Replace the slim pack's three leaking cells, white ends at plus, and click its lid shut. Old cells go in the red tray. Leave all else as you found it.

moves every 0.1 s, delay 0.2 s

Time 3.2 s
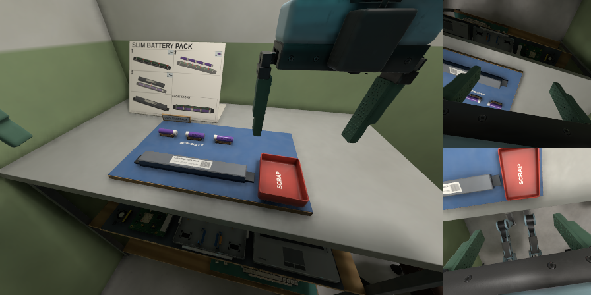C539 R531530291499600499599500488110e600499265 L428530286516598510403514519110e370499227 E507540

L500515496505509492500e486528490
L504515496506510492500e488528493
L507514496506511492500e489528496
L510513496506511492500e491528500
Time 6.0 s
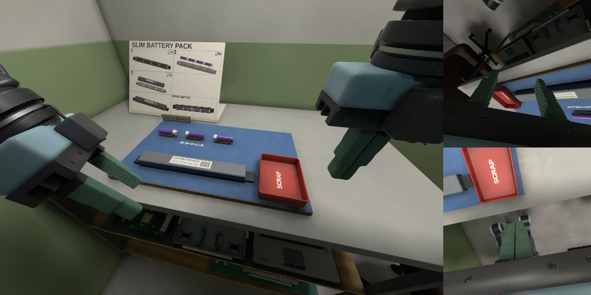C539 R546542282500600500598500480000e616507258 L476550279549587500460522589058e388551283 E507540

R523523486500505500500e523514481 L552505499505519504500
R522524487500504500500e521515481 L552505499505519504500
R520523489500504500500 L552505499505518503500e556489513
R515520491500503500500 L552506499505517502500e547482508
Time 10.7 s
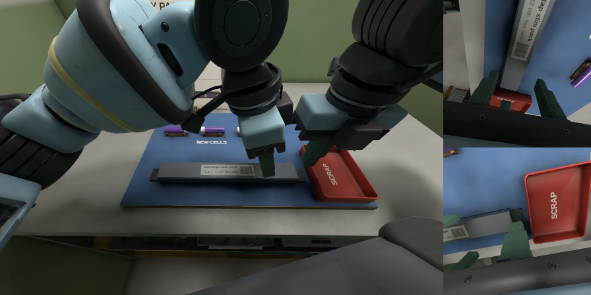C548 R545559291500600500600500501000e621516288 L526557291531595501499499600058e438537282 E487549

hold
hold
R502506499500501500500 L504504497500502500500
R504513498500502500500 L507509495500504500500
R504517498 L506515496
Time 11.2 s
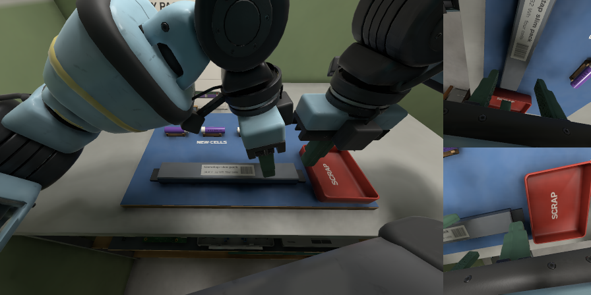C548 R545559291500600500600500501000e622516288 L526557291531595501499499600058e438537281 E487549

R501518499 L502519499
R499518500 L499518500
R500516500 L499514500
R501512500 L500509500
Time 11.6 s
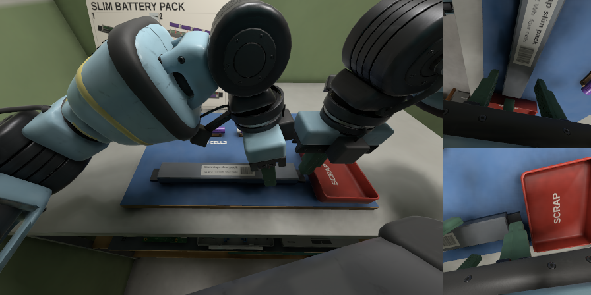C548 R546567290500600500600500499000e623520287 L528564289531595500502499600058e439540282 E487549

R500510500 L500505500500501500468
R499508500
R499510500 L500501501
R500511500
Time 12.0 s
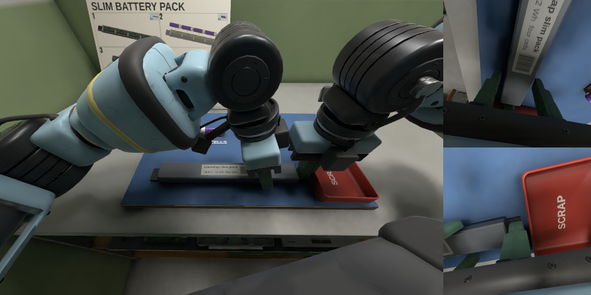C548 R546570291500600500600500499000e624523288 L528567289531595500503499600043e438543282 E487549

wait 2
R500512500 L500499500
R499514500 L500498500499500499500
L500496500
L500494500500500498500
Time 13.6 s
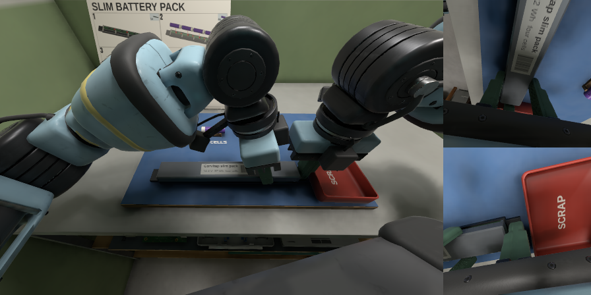C548 R546571291500600500600500499000e624523288 L528565290533594500503499600039e438543282 E487549

hold
R500506500e500498499 L500500501
R500498500 L500499501
R500489500 L500493501
R500480499 L499484500
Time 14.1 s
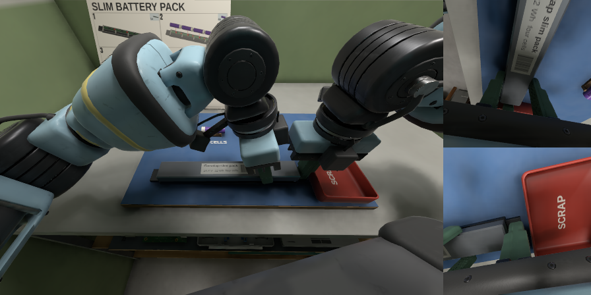C548 R546570291500600500600500499000e624522288 L528565290533594500503499600039e438543282 E487549

R499478499 L491472503
R500481500500502500530 L481465507
R499487501500508500500 L468468512
R499493500500515500500 L459475515
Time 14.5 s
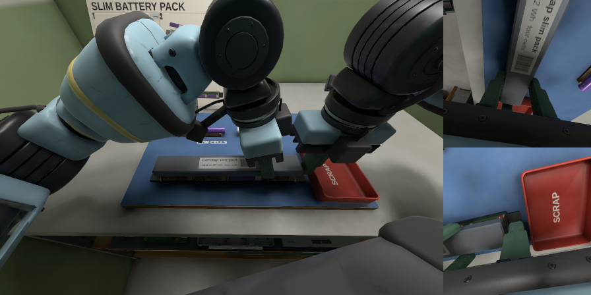C548 R546564290500600500600500499000e623519287 L526559290533595500503499600039e438539282 E487549

R497497500500519500500e498493499 L453482517500504501500e464486491
R496499500500519500500 L451487517500507503500e464479489
R495500499500519500500 L449490518500510505500e467476487
R494501499500519500500 L449492518501512505500e468478485
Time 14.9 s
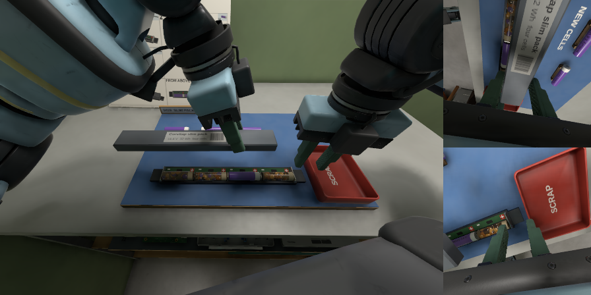C548 R546560290500600500598500480030e622517287 L510547296532595499505499600039e427533279 E487549

R494501500500519501500 L448492518501514505500e474478486
R493501499500519501500 L448492518502515506500e477476484
R493501499500519500500e492500507 L448492518503516507500e481474482
R492502499500519500500e491504509 L448493518503516507500e483476483
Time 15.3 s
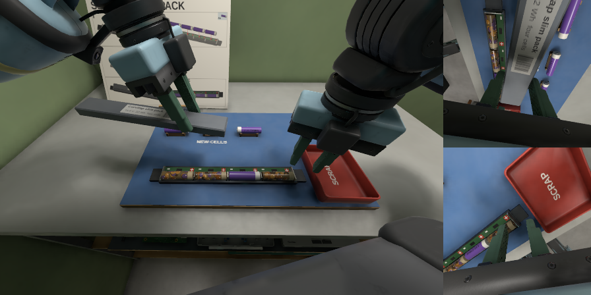C548 R543560290500600500589500454030e621514287 L489543304525597494522500597039e413524273 E487549

R492502500500519500500 L448493519503517506500e486483486
R492502500500519500500 L448492519504517506500e488483486
R492502499500519500500 L448492519505516506500e489486487
R491502499500519501500 L449491519505516506500e491492490
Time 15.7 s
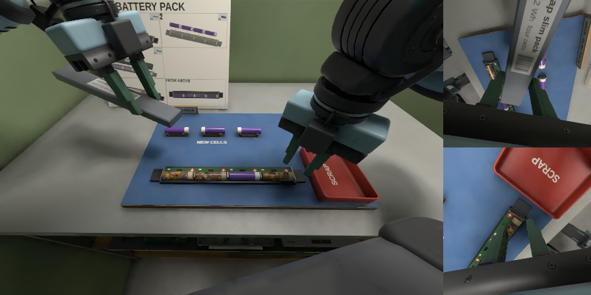C548 R540561290500600500572500430030e617514290 L466540312514599493545500589039e405515266 E487549

R492503499500519501500 L449492519504515506500e493497493
R493503500500519500500e493501505 L449493519504514505500e493498494
R493502500500519500500e492505507 L453494518504512504500e495498496
R494503499500519500500e494504505 L459494515503510504500e497498497
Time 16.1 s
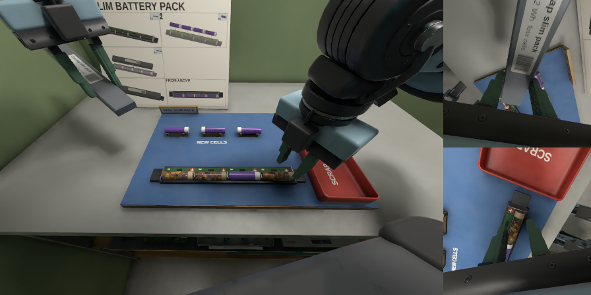C548 R537562289500600500549500413030e614512292 L444536320505600496565500576039e402511262 E487549

R495503499501519500500 L470496511502507503500e499498498
R496502499500519500500 L482497507502504502500
R497501500500518501500 L492499504
R499501500500517501500
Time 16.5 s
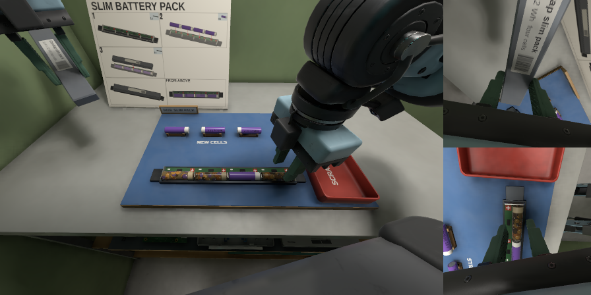C548 R534563289501600500522500403030e611513294 L427534326501600499575500566039e400510261 E487549

R500500500500511500500
R500500500
hold
hold
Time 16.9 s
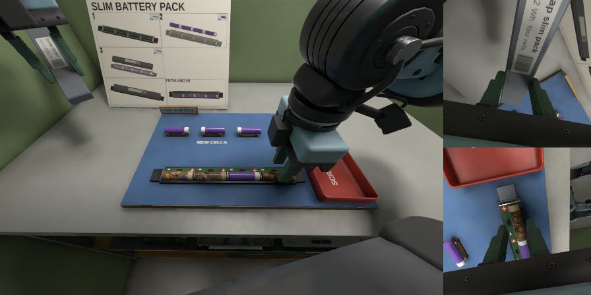C548 R533563289500600500499500400030e610512294 L425533328500600500576500565039e400510261 E487549

hold
hold
L500499499
hold
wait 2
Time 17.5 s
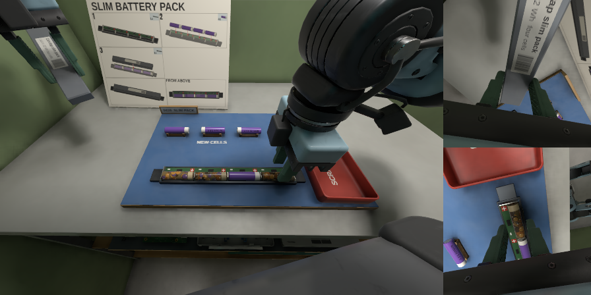C548 R533563289500600500499500400030e610512294 L425533327500600500576500565039e400510261 E487549

R500506500
R499512500501501500500
R499514500
R500512500
R500509500
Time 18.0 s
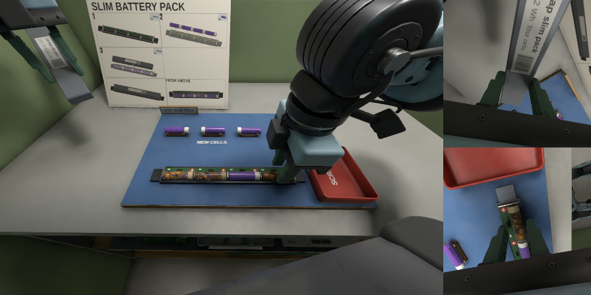C548 R533566289500600500499500400030e610513294 L425533327500600500576500565039e400510261 E487549

R500505500
hold
hold
R500500500500500500479
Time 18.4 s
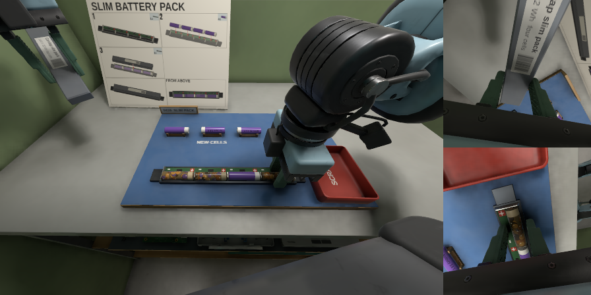C548 R533570289500600501498501400030e610515295 L425533327500600500576500565039e400510261 E487549

hold
hold
hold
hold
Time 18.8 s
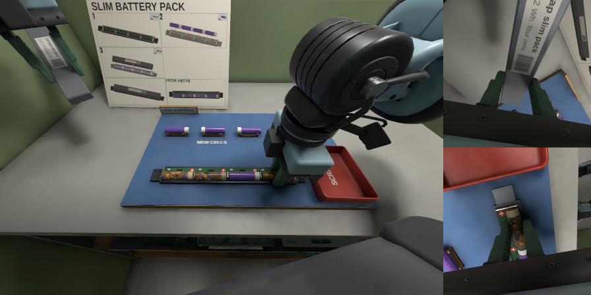C548 R533570289500600501498501400018e610515295 L425533327500600500576500565039e400510261 E487549

hold
R500493500
R502484500e503491495
R510474503e511489489
R521470507e520493484
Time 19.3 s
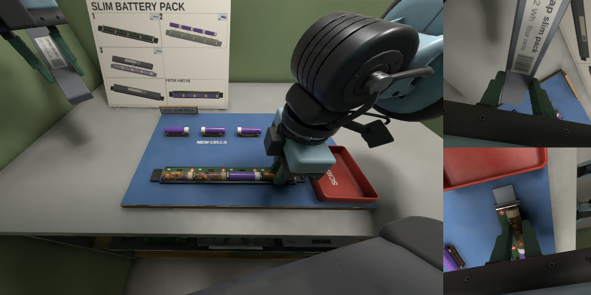C548 R533568289500600501498501400017e610515295 L425533327500600500576500565039e400510261 E487549

R534476513500501500500e531502479
R544488516
R549500518499501500500
R547508518
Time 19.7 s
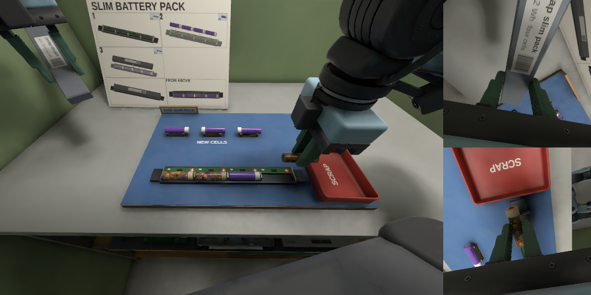C548 R544557293500600501498501400017e619513289 L425533327500600500576500565039e400510261 E487549

R537519514500501499500 L500500500
R524527509
R512525505
R504517502
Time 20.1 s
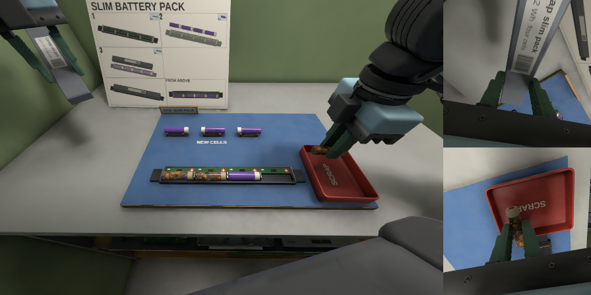C548 R561563300500600500497500400017e633522278 L425533327500600500576500565039e400510261 E487549

R500510500
R499505500500501500510
R499502500500501500506
hold
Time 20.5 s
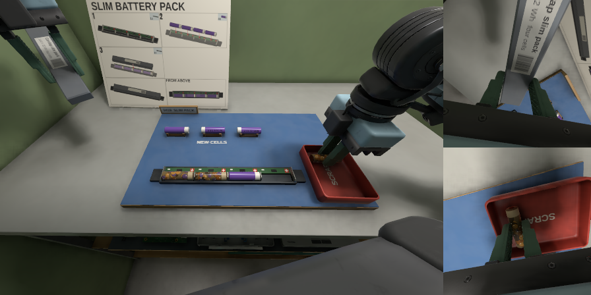C548 R563569300500600500497500400017e636527276 L425533327500600500576500565039e400510261 E487549

hold
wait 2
R500492500e500495499
R499483501500503500500e499491500
R493476505500518500500e492485506
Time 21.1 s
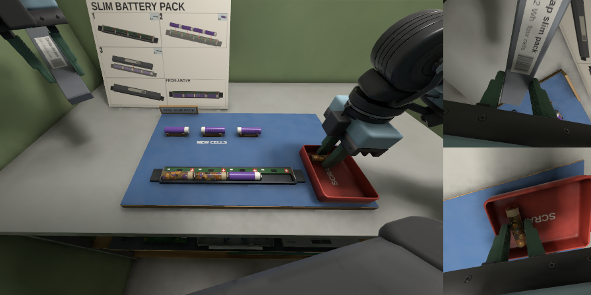C548 R563570300500600500496500400023e636527276 L425533327500600500576500565039e400510261 E487549

R485475509500535500500e484480513
R478481512500545501500
R475490514500549501507
R475496514500551501500
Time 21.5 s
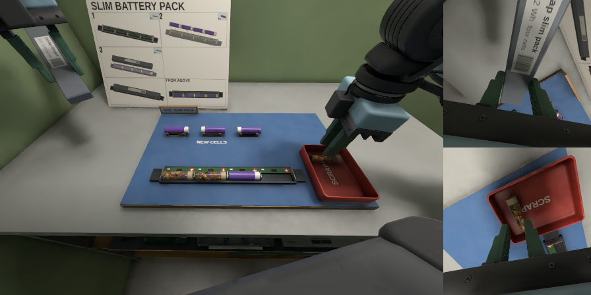C548 R560561303500600500470500405023e632521279 L425533327500600500576500565039e400510261 E487549

R476498514500552500500
R478499513500552500500
R478500513500551501500
R478500513501551501500
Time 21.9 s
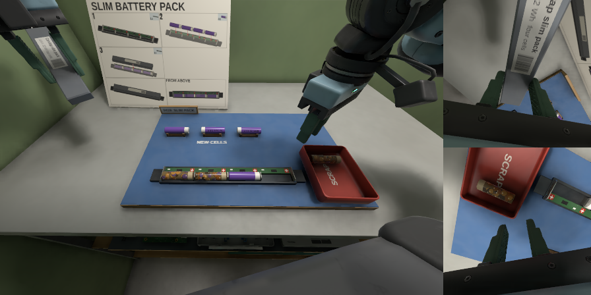C548 R550558308500600500413500450030e623515286 L425533327500600500576500565039e400510261 E487549

R479500513500552500500
R478499513500552500500
R478500513501551501500e478497512
R477501513501551501500e478499512
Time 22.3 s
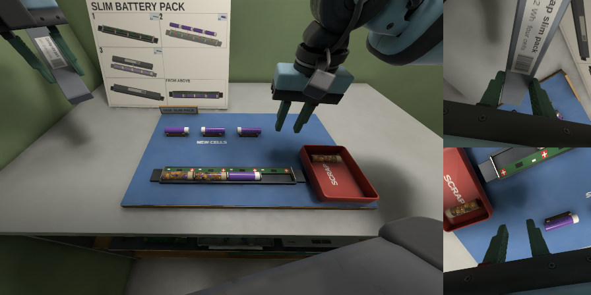C548 R540558314500600499403500524030e614512291 L425533327500600500576500565039e400510261 E487549

R476502514500551501500e477495510
R474504515500551500500e473491509
R474508515500549500500e472493509
R480511511500538500500e479497507
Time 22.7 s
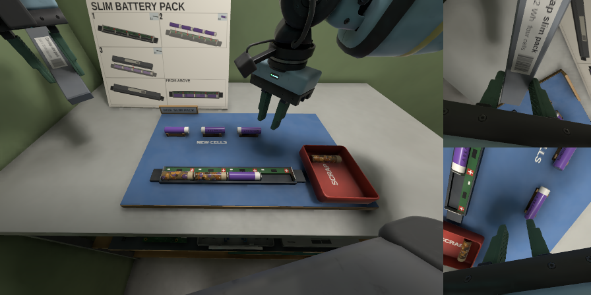C548 R530558320500600500446500584030e604510296 L425533327500600500576500565039e400510261 E487549

R489511506500525501500e490500504
R496507503501512501500
hold
R500501500500500500500
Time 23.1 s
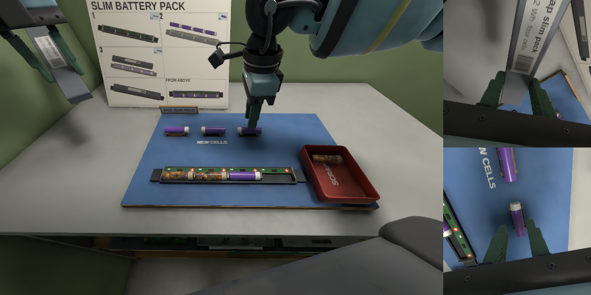C548 R522562324500600499500501600030e596508299 L425533327500600500576500565039e400510261 E487549

hold
R500501500
R502506499500499500500
R503512499500498500500
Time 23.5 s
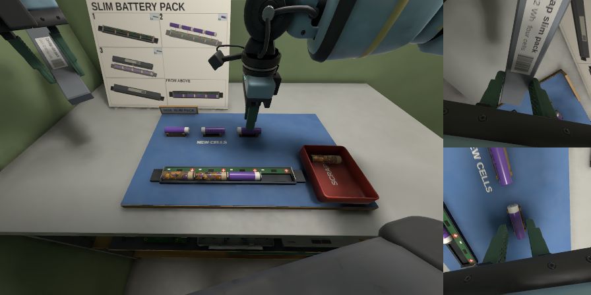C548 R522563325500600500503500600030e595508299 L425533327500600500576500565039e400510261 E487549

R503514499499498500500
R501512500
R500508500
R500505500
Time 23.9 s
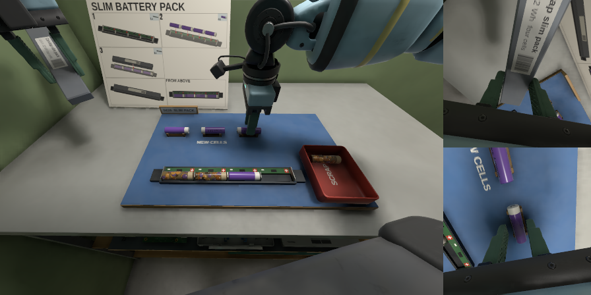C548 R523568324500600499501501600030e596510300 L425533327500600500576500565039e400510261 E487549

hold
R500501500
R500500500500500500479
hold
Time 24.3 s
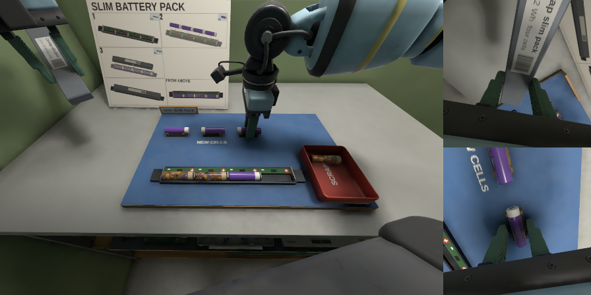C548 R523570325500600499501501600030e596511300 L425533327500600500576500565039e400510261 E487549

hold
hold
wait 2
R500492500500498500500
R500484499500493500500
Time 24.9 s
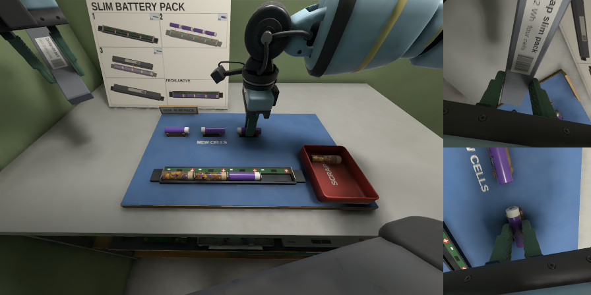C548 R523570325500600499501501600017e596512300 L425533327500600500576500565039e400510261 E487549

R502479492500477500500
R505481485500460499500
R506485481501452499500e509499496
R506491480500450500500e509500496
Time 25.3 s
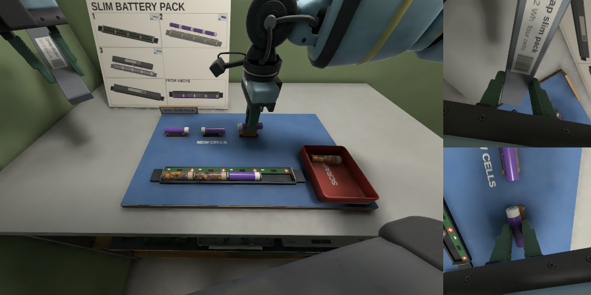C548 R523564323500600499485501599017e597510299 L425533327500600500576500565039e400510261 E487549

R506495480500450500500
R506498481500450499500
R506499481500450499500
R505499481499449499500
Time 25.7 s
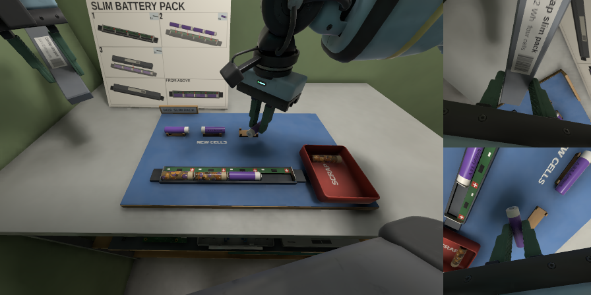C548 R526559315500600500423500564017e601510298 L425533327500600500576500565039e400510261 E487549

R505500481499449500500e507506499
R505501482500450500500e507504498
R506501482500450500500
R506501481500450499500
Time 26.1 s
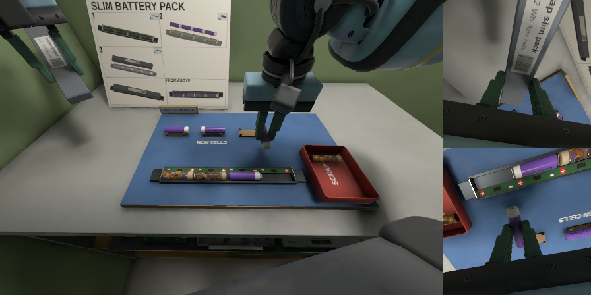C548 R528559307500600500400500494017e604513298 L425533327500600500576500565039e400510261 E487549

R506501480499450499500
R506502479499450499500e506508500
R506505478500450499500e507506499
R507508478500452499500
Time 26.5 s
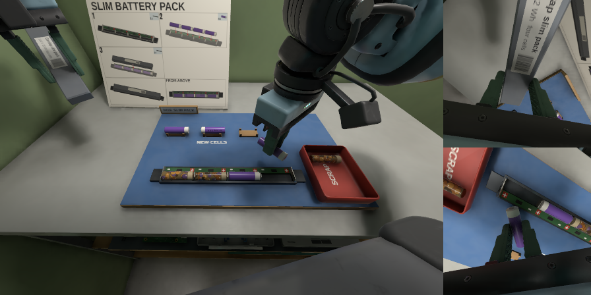C548 R530559298500600500431500428017e607517298 L425533327500600500576500565039e400510261 E487549

R505510484499464500500
R502511491499478500500
R501508497500489500500
R500503499
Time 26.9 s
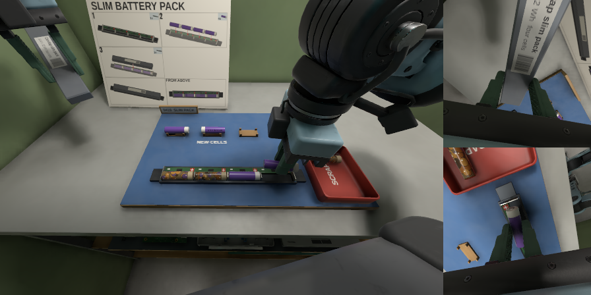C548 R533562290500600500490500401017e609521298 L425533327500600500576500565039e400510261 E487549

hold
hold
R500500500
R500502500
R500504500
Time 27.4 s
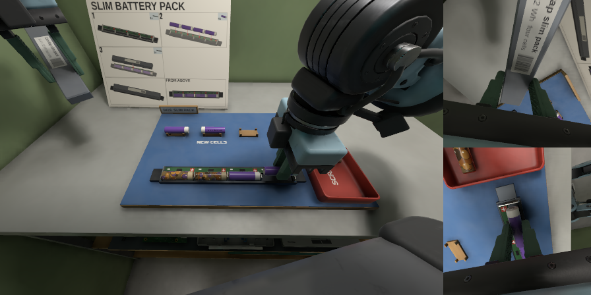C548 R533564289500600500500500400017e609522298 L425533327500600500576500565039e400510261 E487549

R500506500
R500506500
R500506500
R500505499
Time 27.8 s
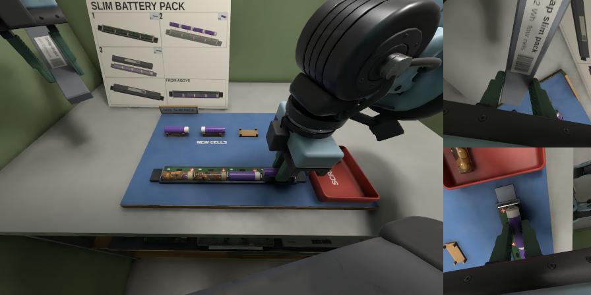C548 R533566289500600500500500400017e609523298 L425533327500600500576500565039e400510261 E487549

R500505499
R500505500
R500504501
R500502500500500500510
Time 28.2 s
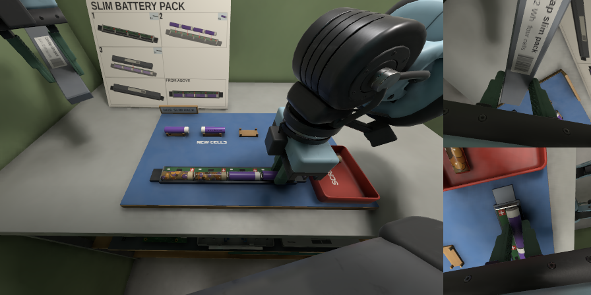C548 R533568289500600500500500400017e609524298 L425533327500600500576500565039e400510261 E487549

R500501500500500500507
hold
hold
hold
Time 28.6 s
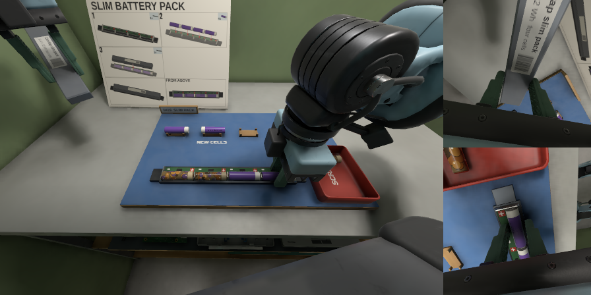C548 R533569289500600500500500400024e609525298 L425533327500600500576500565039e400510261 E487549

hold
R500492500
R496484500
R480480500e480484507
R463482500e461481513
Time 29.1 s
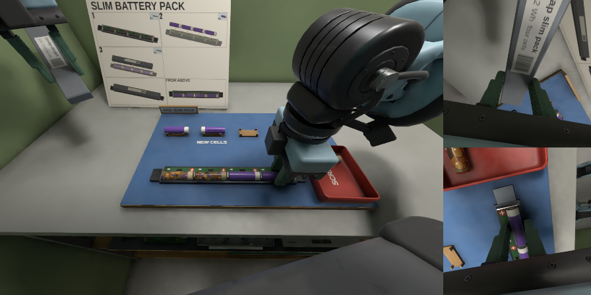C548 R533567289500600500499500400024e609524298 L425533327500600500576500565039e400510261 E487549

R450489500e450484516
R446496500499500500506e446489514
R448500500
R454502501
